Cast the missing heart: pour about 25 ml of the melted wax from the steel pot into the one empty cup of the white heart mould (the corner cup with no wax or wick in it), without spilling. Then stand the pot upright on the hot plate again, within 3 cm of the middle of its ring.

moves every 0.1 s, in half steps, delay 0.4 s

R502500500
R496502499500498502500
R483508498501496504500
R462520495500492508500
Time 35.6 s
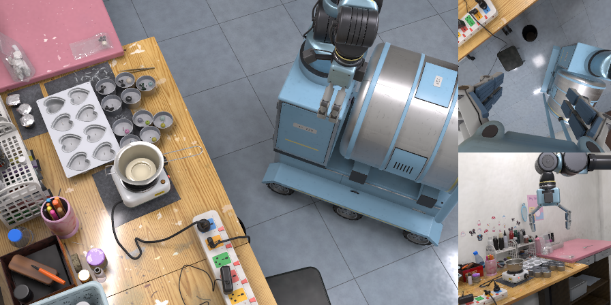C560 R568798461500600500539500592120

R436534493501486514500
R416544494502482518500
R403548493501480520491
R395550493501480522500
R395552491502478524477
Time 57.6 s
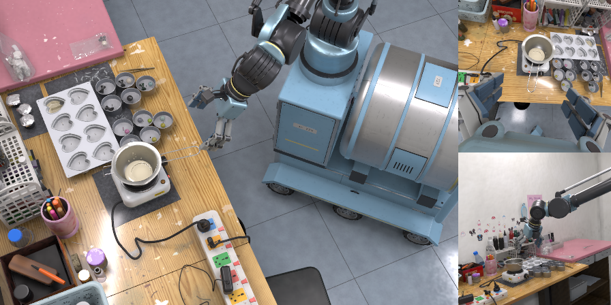C560 R486830460445582487476499597120

hold
hold
hold
hold
hold
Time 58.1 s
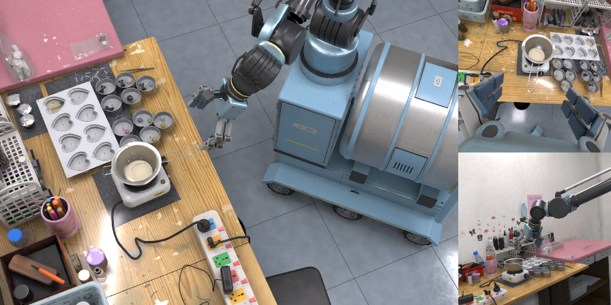C560 R486830460445582487476499597120

hold
hold
hold
hold
hold
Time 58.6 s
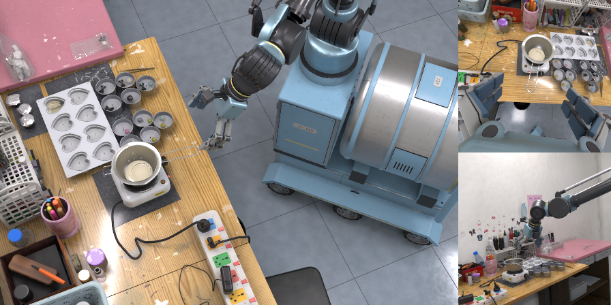C560 R486830460445582487476499597120

done
